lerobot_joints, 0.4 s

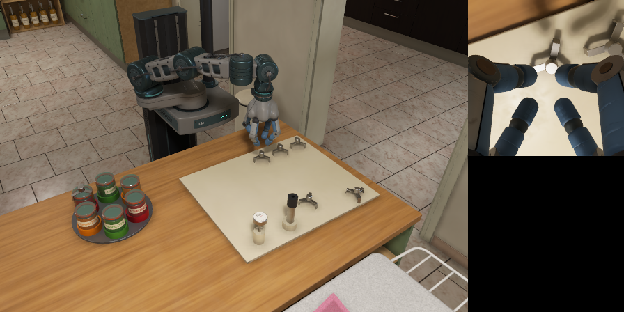R joints 101 -119 60 31 -49 90 42, 491 44 104, -1 0 -100, 91 42 -1, 33, tips 0 -26 157, 26 0 158, 0 26 157, -25 0 157. Torso joints 579. Base. Camera 1381 -676 847, -67 46 -58, 56 83 0
{"j1.pos": 101.1, "j2.pos": -118.8, "j3.pos": 59.7, "j4.pos": 30.8, "j5.pos": -49.1, "j6.pos": 89.9, "j7.pos": 41.6, "grip.pos": 20, "thumb_x.pos": 0.0, "thumb_y.pos": -25.7, "thumb_z.pos": 157.1, "index_x.pos": 26.1, "index_y.pos": 0.0, "index_z.pos": 157.5, "middle_x.pos": 0.0, "middle_y.pos": 26.2, "middle_z.pos": 157.3, "ring_x.pos": -25.4, "ring_y.pos": 0.0, "ring_z.pos": 157.1, "t1.pos": 578.7, "forward.pos": 0.0, "left.pos": 0.0, "turn_left.pos": 0.0}

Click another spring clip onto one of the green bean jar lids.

{"j1.pos": 100.7, "j2.pos": -119.1, "j3.pos": 60.7, "j4.pos": 29.6, "j5.pos": -48.7, "j6.pos": 89.8, "j7.pos": 42.0, "grip.pos": 20, "thumb_x.pos": 0.0, "thumb_y.pos": -25.9, "thumb_z.pos": 157.2, "index_x.pos": 25.4, "index_y.pos": 0.0, "index_z.pos": 156.9, "middle_x.pos": 0.0, "middle_y.pos": 25.4, "middle_z.pos": 157.4, "ring_x.pos": -25.5, "ring_y.pos": 0.0, "ring_z.pos": 156.4, "t1.pos": 578.8, "forward.pos": 0.1, "left.pos": 0.0, "turn_left.pos": 0.0}
